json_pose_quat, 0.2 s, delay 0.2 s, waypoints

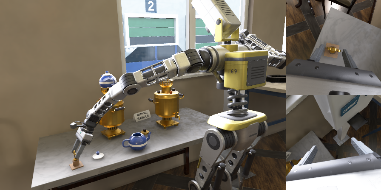R 360 -484 462, 48 -29 -83, -52 -86 0, 110. L 333 741 72, -5 55 -84, 100 9 0, 60. Base. Camera -643 836 565, 87 -45 -22, -47 -88 -6
{"right": {"position": [0.360, -0.484, 0.462], "rotation": [0.077, 0.920, -0.257, 0.285], "gripper": 0.110}, "left": {"position": [0.333, 0.741, 0.072], "rotation": [0.211, -0.645, -0.709, -0.192], "gripper": 0.060}, "base": [0.000, 0.000, 0.000]}

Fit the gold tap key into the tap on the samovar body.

{"right": {"position": [0.361, -0.484, 0.462], "rotation": [0.076, 0.920, -0.257, 0.286]}, "left": {"position": [0.333, 0.744, 0.068], "rotation": [0.211, -0.646, -0.707, -0.193]}, "base": [0.000, 0.000, -0.001]}
